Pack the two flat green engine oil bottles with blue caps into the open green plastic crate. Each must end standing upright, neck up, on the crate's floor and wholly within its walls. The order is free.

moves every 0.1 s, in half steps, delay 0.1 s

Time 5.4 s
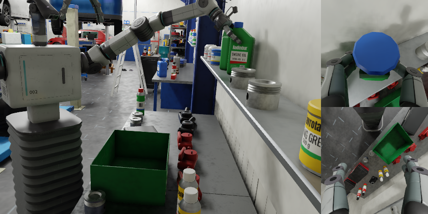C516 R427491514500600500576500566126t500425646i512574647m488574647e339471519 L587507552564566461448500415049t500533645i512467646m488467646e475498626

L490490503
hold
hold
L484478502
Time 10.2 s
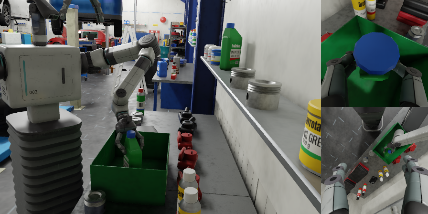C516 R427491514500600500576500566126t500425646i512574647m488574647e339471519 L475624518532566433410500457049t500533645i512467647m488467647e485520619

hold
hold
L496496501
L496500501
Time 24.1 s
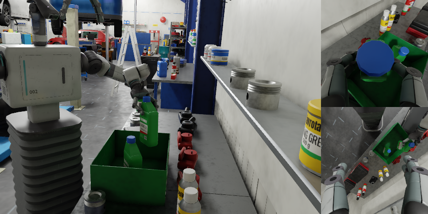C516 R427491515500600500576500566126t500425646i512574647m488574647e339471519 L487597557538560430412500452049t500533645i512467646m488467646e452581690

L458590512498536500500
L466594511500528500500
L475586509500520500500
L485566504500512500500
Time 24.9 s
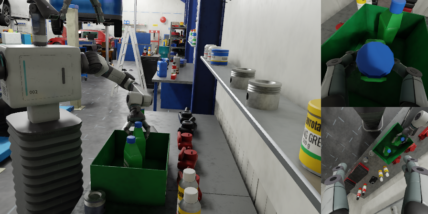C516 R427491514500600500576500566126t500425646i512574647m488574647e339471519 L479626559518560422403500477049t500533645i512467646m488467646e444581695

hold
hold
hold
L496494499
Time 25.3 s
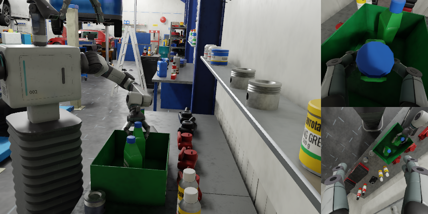C516 R427491515500600500576500566126t500425646i512574647m488574647e339471519 L479626559518560422403500477049t500533645i512467646m488467646e444581695

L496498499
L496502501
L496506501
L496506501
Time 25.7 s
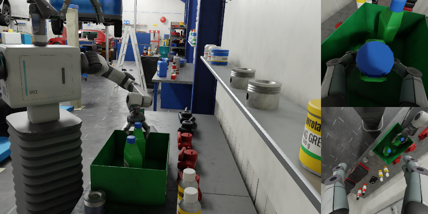C516 R427491514500600500576500566126t500425646i512574647m488574647e339471519 L479627559518560422403500477049t500533645i512467646m488467646e445581695

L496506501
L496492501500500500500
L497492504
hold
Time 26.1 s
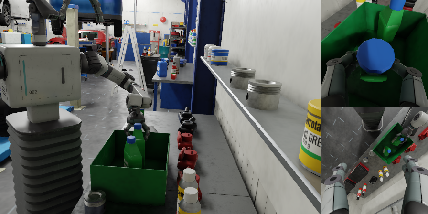C516 R427491514500600500576500566126t500425646i512574647m488574647e339471519 L479627559518560422403500477049t500533645i512467647m488467646e445581695

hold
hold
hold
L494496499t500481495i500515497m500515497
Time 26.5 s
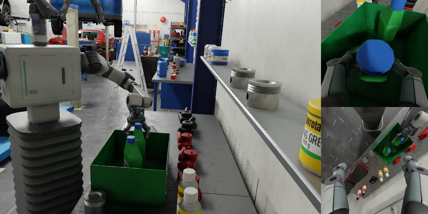C516 R427491515500600500576500566126t500425646i512574647m488574647e339471519 L479627559518560422403500477049t500533645i512467647m488467646e444581695

Lt500493499i500506499m500506499
Lt500501500i500499500m500499500
L498496502t500501500i500499500
Lt500501500i500498500m500498500
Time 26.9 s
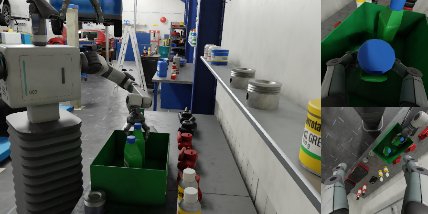C516 R427491514500600500576500566126t500425646i512574647m488574647e339471519 L479627559518560422403500477053t500536646i512466647m488466646e445581695

Lt500501500i500498500m500498500
Lt500504500i500495500m500495500
Lt500510499i500490500m500490500
Lt500513499i500489500m500489500
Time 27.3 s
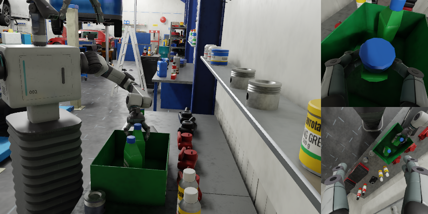C516 R427491515500600500576500566126t500425646i512574647m488574647e340471519 L479627559518560422403500477062t500540646i512461647m488461647e444581695

Lt500508500
hold
hold
L496496501
L495484507
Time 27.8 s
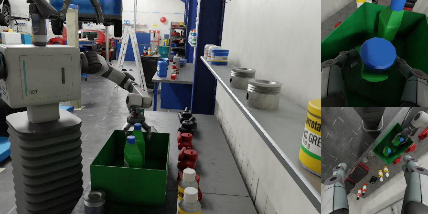C516 R427491515500600500576500566126t500425646i512574647m488574647e340471519 L479627559518560422403500477078t500549645i512454647m488453646e444581695

L494468515
L490442527
L487418539e438512524
L484402544e421536515
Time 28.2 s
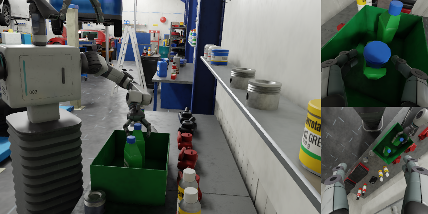C516 R427491514500600500576500566126t500425646i512574647m488574647e339471519 L478620563518560422403500477078t500549646i512453647m488453646e438581699

L484392546e423544505
L486392542e451524503
L489400537e475506503
L491424523e494498503
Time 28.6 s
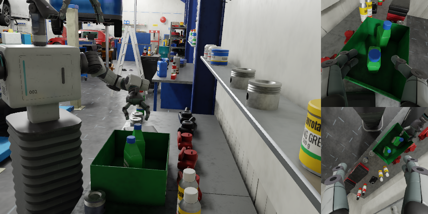C516 R427491515500600500576500566126t500425646i512574647m488574647e340472519 L475598573518560422403500477078t500549646i512453647m488453646e426586700

L494446511
L495470505
hold
hold
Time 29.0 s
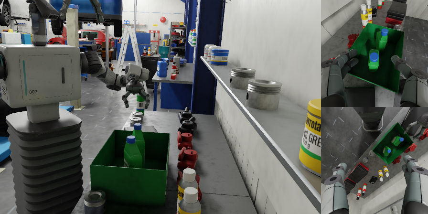C516 R427491515500600500576500566126t500425646i512574647m488574647e340471519 L475589576518560422403500477078t500549646i512453647m488453646e426586700

hold
hold
hold
hold
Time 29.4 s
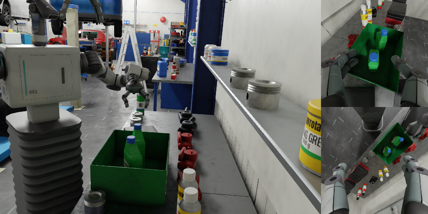C516 R427491515500600500576500566126t500425646i512574647m488574647e340471519 L475589575518560422403500477078t500549646i512453647m488453646e426586700

hold
hold
hold
hold
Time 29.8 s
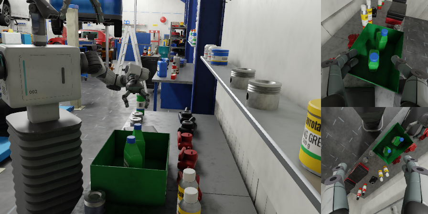C516 R427491515500600500576500566126t500425646i512574647m488574647e340471519 L475589575518560422403500477078t500549646i512453647m488453646e426586700

done
